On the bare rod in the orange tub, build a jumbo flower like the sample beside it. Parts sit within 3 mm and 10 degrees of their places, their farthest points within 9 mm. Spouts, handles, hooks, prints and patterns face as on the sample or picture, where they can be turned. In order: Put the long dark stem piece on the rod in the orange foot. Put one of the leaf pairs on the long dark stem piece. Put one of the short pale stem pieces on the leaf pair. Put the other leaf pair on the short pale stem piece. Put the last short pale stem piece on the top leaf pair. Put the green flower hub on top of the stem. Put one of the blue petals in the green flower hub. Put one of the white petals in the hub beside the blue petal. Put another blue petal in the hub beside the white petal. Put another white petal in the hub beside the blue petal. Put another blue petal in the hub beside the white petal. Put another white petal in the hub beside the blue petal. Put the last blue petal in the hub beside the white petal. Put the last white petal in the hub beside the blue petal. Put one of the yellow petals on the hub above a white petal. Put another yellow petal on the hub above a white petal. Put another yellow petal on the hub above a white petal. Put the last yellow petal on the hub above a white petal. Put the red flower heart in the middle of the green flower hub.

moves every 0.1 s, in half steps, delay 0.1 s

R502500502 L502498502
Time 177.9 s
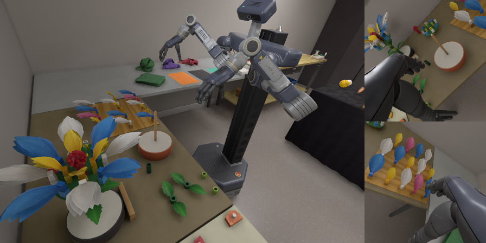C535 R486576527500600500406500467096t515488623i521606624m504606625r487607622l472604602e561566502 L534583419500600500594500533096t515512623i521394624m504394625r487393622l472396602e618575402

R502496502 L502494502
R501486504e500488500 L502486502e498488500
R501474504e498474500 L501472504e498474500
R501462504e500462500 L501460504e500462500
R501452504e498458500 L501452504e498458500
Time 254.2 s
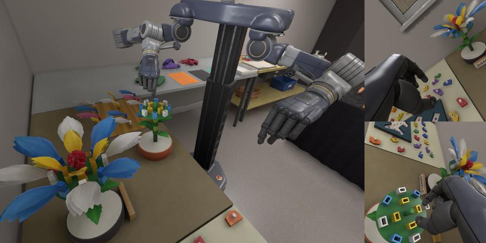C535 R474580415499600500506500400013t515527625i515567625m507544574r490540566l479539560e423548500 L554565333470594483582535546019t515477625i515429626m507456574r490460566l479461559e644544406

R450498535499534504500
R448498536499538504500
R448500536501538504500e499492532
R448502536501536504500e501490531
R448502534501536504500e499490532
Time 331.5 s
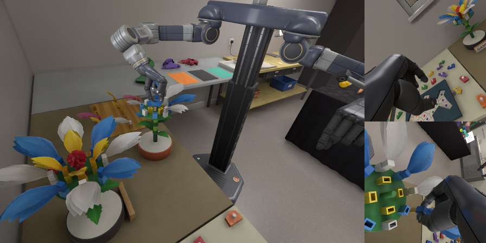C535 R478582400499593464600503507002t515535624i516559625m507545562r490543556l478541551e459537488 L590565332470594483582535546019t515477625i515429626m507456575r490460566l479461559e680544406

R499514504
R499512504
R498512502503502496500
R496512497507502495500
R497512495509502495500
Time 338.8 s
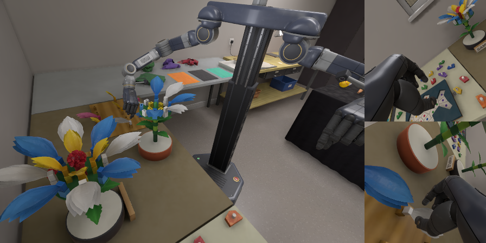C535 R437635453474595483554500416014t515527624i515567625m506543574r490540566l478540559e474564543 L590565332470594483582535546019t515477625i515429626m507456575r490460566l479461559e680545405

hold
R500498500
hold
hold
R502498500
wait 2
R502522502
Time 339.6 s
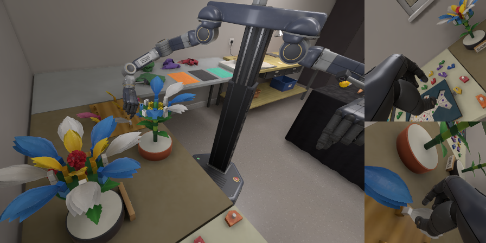C535 R437634453474595483554500416014t515527624i515567625m506543574r490540566l478540559e474564543 L590565332470594483582535546019t515477625i515429626m507456575r490460566l479461559e680545405

R502546502t500504500i500496500
R502552502t500505500i500495500
R502544502i500495500
R502526500t500504500i501495500e501508492
Rt500504500i501495500
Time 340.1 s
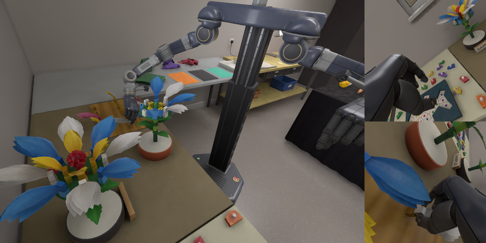C535 R437646453474595483554500416007t515531624i515562625m506543574r490540566l478540559e476571540 L590565332470594483582535546019t515477625i515429626m507456575r490460566l479461559e680545405

Ri501495500
R502498502t500502499i500497499
Rt500506498i500493497m500500498r500500498l500500499
Rt501510497i501490496m500500497r500500497l501500497
R500496502t501511497m500500497r500500497
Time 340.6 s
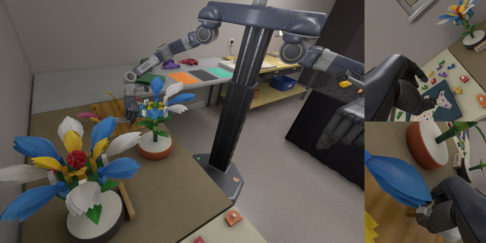C535 R437646453474595483554500416004t515532624i516559625m506544573r490540565l478540559e476570540 L590565332470594483582535546019t515477625i515429626m507456575r490460566l479461559e680545405

R500478502m500500497r500500497
R502458502t501509497m500500497r500500497l500500498
R502444502500496502500i501492498m500500497r500500497l500500498
R502434500499488504500t500508498m500500497r500500497l500501498e486464512
R505416495499482504500m500500497r500501497l500501498e481456507
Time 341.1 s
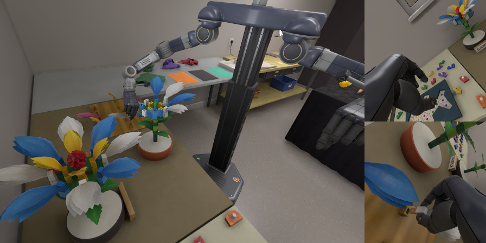C535 R437634453473595482557501418002t515534624i516559625m506544568r490540560l479540554e474564543 L590565332470594483582535546019t515477625i515429626m507456575r490460566l479461559e680545405

R508400487499480504500m500500497l500501498e479450505
R515396480499482504500m500500497r500501498l500501498e480450501
R518398475497486504500m500500497l500501498e479448495
R519406473498490502500e479450491
R519420473500494502500t501507498m500501498r499501499e482460487
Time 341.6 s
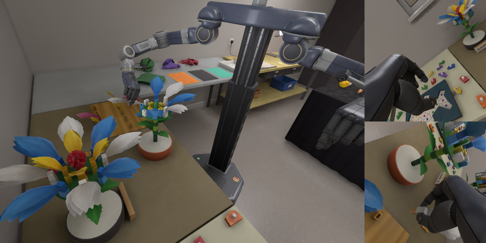C535 R440609448473594478568502427002t515534624i516558625m506544564r490541557l478542552e470553544 L590565332470594483582535546019t515477625i515429626m507456575r490460566l479461559e680545405

R518434477e486468488
R516444478500498500500e486468486
R521438469498496500500i501493498r500502499e483462479
R530426452498496500500
R540428439500496500500
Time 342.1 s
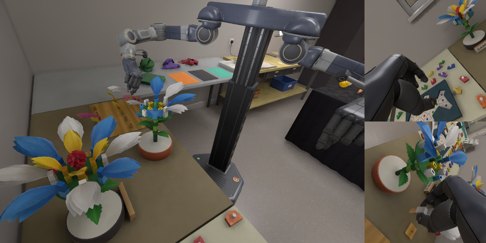C535 R445591439473593476571502429003t515534624i516558625m506545563r490543556l478542551e465542540 L590565332470594483582535546019t515477625i515429626m507456575r490460566l479461559e680545405

R547438431500496502500
R548458429500496502500e479470442
R545476432498496500500e481476440
R537488443498496500500e486486445
R532498450e490494450
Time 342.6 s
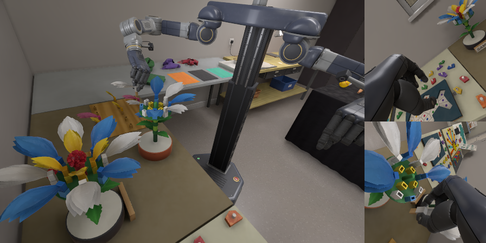C535 R457579420474593475573503432003t515534624i516558625m506545563r490543556l478542551e459533526 L590565332470594483582535546019t515477625i515429626m507456575r490460566l479461559e680544405

R538504441498498502500e491496444
R545508432498496502500e493492432
R537512443e495500441
R524516465500498502500
R512512486
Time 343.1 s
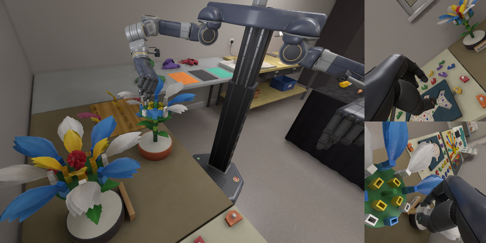C535 R467581404473593474575503434003t515534624i516558625m506545563r490543556l478542551e457531510 L590565332470594483582535546019t515477625i515429626m507456575r490460566l479461559e680545405

hold
hold
hold
R500506502496500497500
R502514502
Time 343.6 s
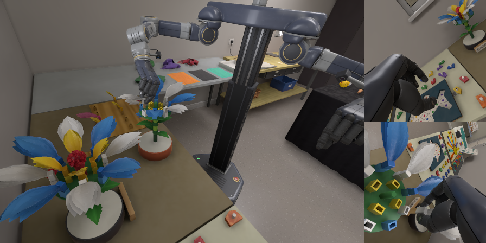C535 R468582403473593474575503434003t515534624i516558625m506545563r490543556l478542551e457532508 L590565332470594483582535546019t515477625i515429626m507456575r490460566l479461559e680545405

R499516504498500498500
R499516504500500498500
R495516503503502496500
R496516501505504495500
R498512502503504496500
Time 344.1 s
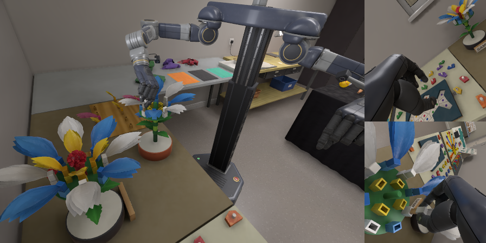C535 R467587403476593474575501434003t515534624i516558625m506545563r490543556l478542551e457536509 L590565332470594483582535546019t515477625i515429626m507456575r490460566l479461559e680545405

hold
hold
hold
R499508504500502500500t502511497i502489496
R499516504t502512496i502488495e500500500
R499520506502504500500t502514496i502486495
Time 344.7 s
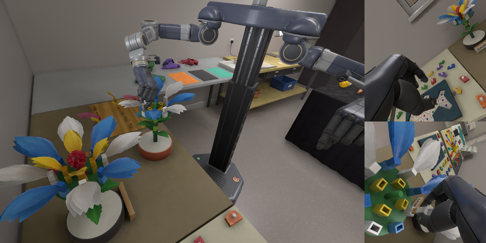C535 R467588403476594475573500432002t515534624i516558625m506545563r490543556l478542551e457537508 L590565332470594483582535546019t515477625i515429626m507456575r490460566l479461559e680545405

R499520506
hold
R499506504
R499502504500496500500
R502498502500492500500t502509497i502489496
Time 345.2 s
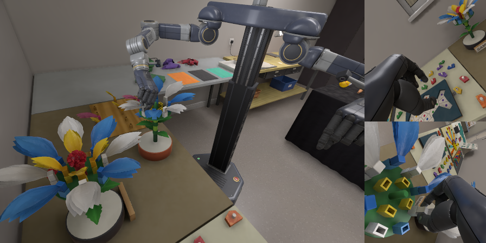C535 R467591403476594476572501431001t514535624i516558625m506545563r490543556l478542551e457537508 L590565332470594483582535546019t515477625i515429626m507456575r490460566l479461559e680545405

Rt501503499i501496499
Rt500499500i500501500
Rt499498500i499503500
Rt499497500i499503500
R500498502t500497500i500503500
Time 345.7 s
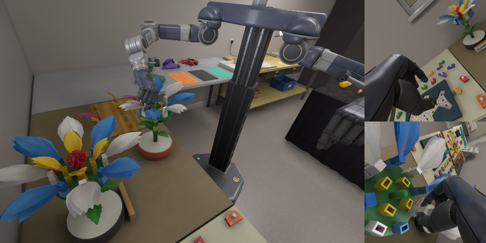C535 R467591403477594475574501433004t515533624i516560625m506545563r490543556l478542551e457538508 L590565332470594483582535546019t515477625i515429626m507456575r490460566l479461559e680545405

hold
Ri500503500m500501503r500500503l500500502
R502496502t500499500m500498507r500498506l500499504
R507478507m500499504r500496505l501497504
R512462512m500499506r500498505l501498505
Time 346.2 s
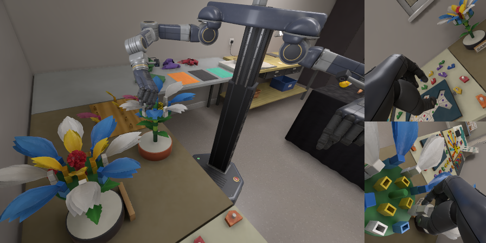C535 R467591403477594475574501433009t514530624i515564625m506545566r490543559l478541553e457538508 L590565332470594483582535546019t515477625i515429626m507456575r490460566l479461559e680545405

R516464501t501499500m500500505r500501503l500500503
R518476489m500500505r500501503l500500503
R512488490r500500502
R505496497m500500502e499492492
Rr500499501l501500501
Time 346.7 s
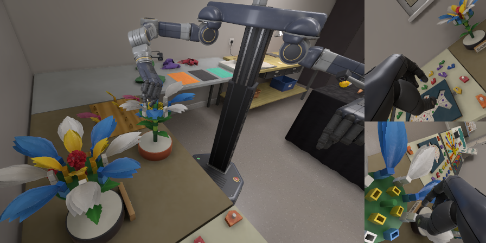C535 R471584402477594475575501433010t515529624i515565625m506544573r490541565l478539559e457534507 L590565332470594483582535546019t515477625i515429626m507456575r490460566l479461559e680545405

hold
hold
hold
R499500504
hold
R499500504
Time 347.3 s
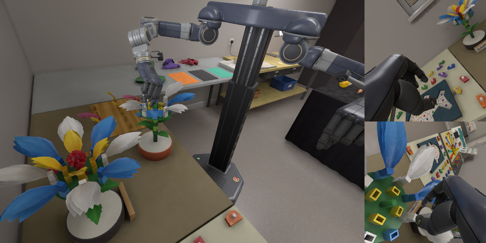C535 R471584402477594475574501433010t515529624i515565625m507543574r490540566l479539559e457533507 L590565332470594483582535546019t515477625i515429626m507456575r490460566l479461559e680545405

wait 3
R502492502
R502484502t500497500i500503500
R502476502
R501470504
R501464504
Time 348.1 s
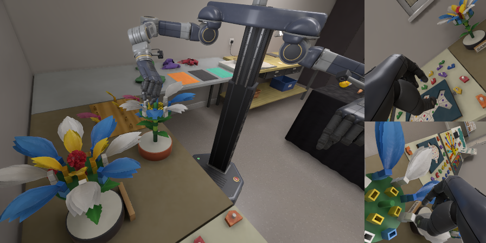C535 R471581402477594475574501433013t515527624i516567625m507543574r490540566l479539559e457532507 L590565332470594483582535546019t515477625i515429626m507456575r490460566l479461559e680545405

R501466504e501480494
R500478502e501484494
hold
hold
hold
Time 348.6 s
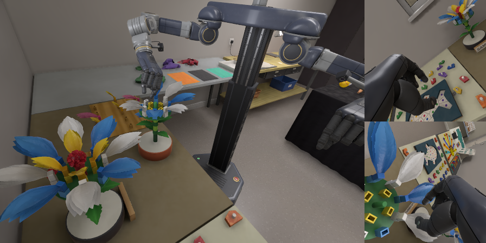C535 R471575402477594475574501433014t515526624i516568625m507543574r490540566l479539559e457528507 L590565332470594483582535546019t515477625i515429626m507456575r490460566l479461559e680545405

R502494502 L500494502
R502482502e500482498 L501480504e498480498
R501466504e500464498 L501464504e500464500
R499458504e500458498 L501458504e498456498
R499462504e501462496 L499462504e498462498
R500472502e501474496 L500472502e498472498
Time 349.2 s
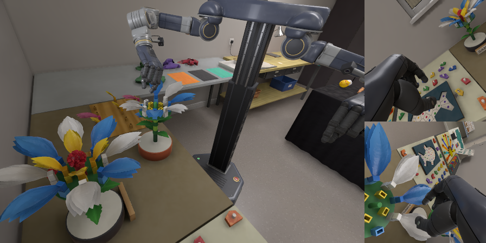C535 R471568402477594475574501433014t515526624i516568625m507543574r490540566l479539559e457522507 L590559332470594483582535546019t515477625i515429626m507456575r490460566l479461559e680538405

hold
hold
hold
hold
hold
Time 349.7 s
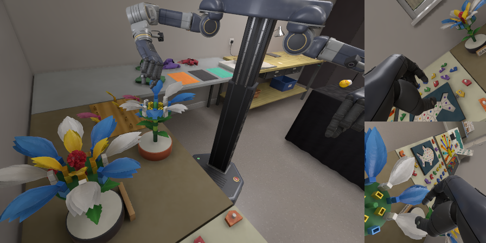C535 R471565402477594475574501433014t515526624i516568625m507543574r490540566l479539559e457518507 L590556332470594483582535546019t515477625i515429626m507456575r490460566l479461559e680535405

R501498504 B501499498
B503495489
B507488474
B512481458
B516474445
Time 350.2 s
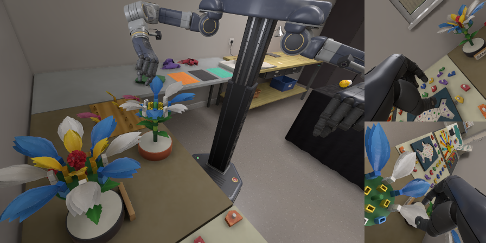C535 R464564409475594477571501429014t515526624i516568625m507544574r490540566l479539559e455518512 L579556332468594485584535542019t515477625i515429626m507456574r490460566l479461559e674534402

B518470437
B518468433
B518469434
B516472439
B514476449
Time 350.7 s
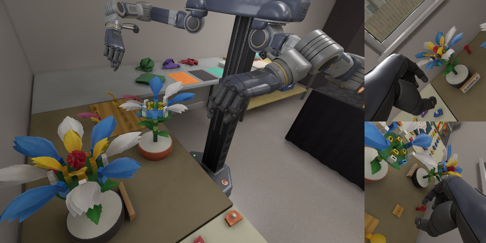C535 R425565444471594483551501414014t515526624i516568625m507544574r490540566l479539559e445518545 L519555342466594493592534520019t515477625i515429626m507456575r490460566l479461559e632534387

B511482461
B507490476
hold
hold
hold
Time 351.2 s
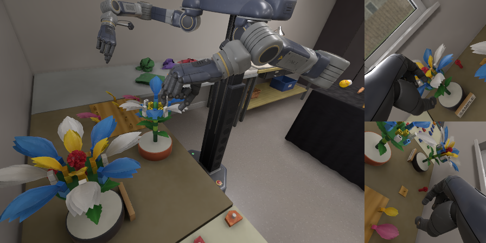C535 R414565462469594486543500410014t515526624i516568625m507544574r490540566l479539559e443518564 L496555351466594496593534511019t515477625i515429626m507456575r490460566l479461559e608534383

hold
hold
hold
hold
hold
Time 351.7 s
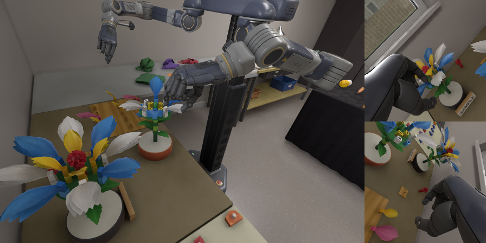C535 R414565461469594486543501410014t515526624i516568625m507544574r490540566l479539559e443518563 L497555350466594496593535511019t515477625i515429626m507456575r490460566l479461559e609534382

hold
R523518506
R543544511500498500500
R558564515500496498500e509522522
R568576519500496498500e510526526
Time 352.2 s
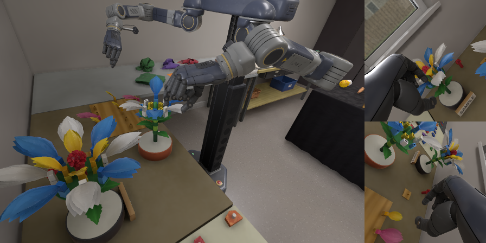C535 R421571462469594486544501410014t515526624i516568625m507544574r490540566l479539559e444521565 L497555350466594496593535511019t515477625i515429626m507456575r490460566l479461559e609534382

R574580520500496500500e512530524 Le496498497
R574580520500496500500e511526520
R574580520500496498500e510528516
R576580518500496498500e508530513
R574582520500496498500e507530509
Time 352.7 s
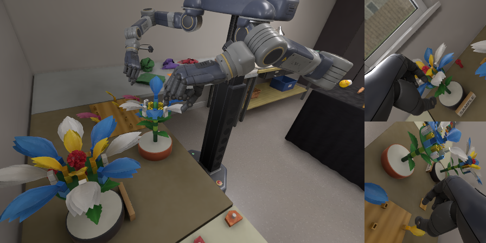C535 R441594467471595485547501412014t515526624i516568625m507543574r490540566l479539559e447527571 L497555350466594496593535511019t515477625i515429626m507456575r490460566l479461559e609534382

R572582519500496498500e506534503
R570584517500496500500e506544499
R566588517500496500500
R558592515500496498500
R550592514500496498500
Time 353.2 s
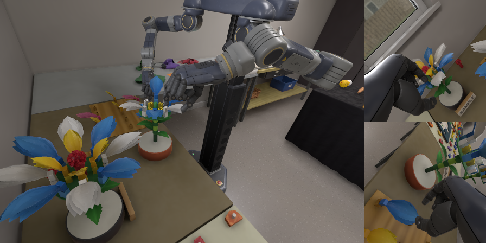C535 R460618471473595484550500413014t515526624i516568625m507543574r490540566l479539559e449539572 L497555350466594496593535511019t515477625i515429626m507456575r490460566l479461559e609534382

R535580510500496500500
R517562507
R505534505500498500500
hold
hold
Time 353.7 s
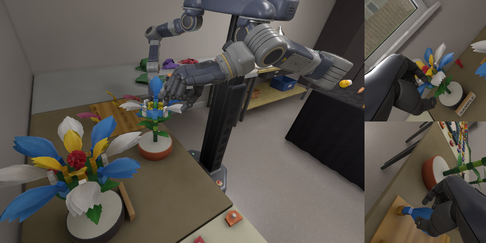C535 R466634472474595484552500415014t515526624i516568625m507543574r490540566l479539559e454553571 L497555350466594496593535511019t515477625i515429626m507456575r490460566l479461559e609534382

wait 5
R500500500
hold
hold
R502498502
R502512502
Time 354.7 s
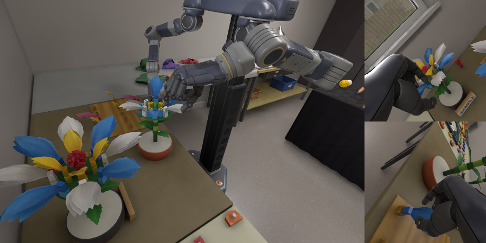C535 R466634472474595484552500415014t515526624i516568625m507543574r490540566l479539559e453552571 L497555350466594496593535511019t515477625i515429626m507456575r490460566l479461559e609534382

R504534501
R504548499t500504500i500495500
R502550500500498500500
R502538500t500504500i500495500
Rt500503500i500495500
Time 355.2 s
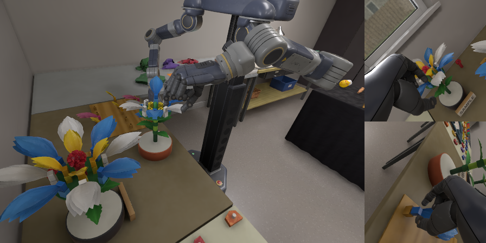C535 R466644472474595484553500415010t515529624i516564626m507543574r490540566l479539559e453556568 L497555350466594496593535511019t515477625i515429626m507456575r490460566l479461559e609534382

Rt500503500i500495500
Rt500503500i501494500
Rt500499500i500498499
R502500502t500503499i501495498m500500499
Rt500508498i501491497m500500497r500500497l500500498
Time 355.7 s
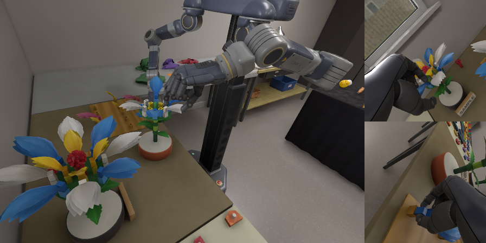C535 R466646472474595484553500415005t515531624i516559626m507543574r490540566l479539559e453557567 L497555350466594496593535511019t515477625i515429626m507456575r490460566l479461559e609534382

R500488502t501511497i502491497
R500468502i501492497m500500497r500500497l501500497
R500456502500502500500i501491497m500500497r500500497
R496452499i501492498m500500497r500500497l501500498
R481448491500504502500t501508498m500500497r500500497l500500498
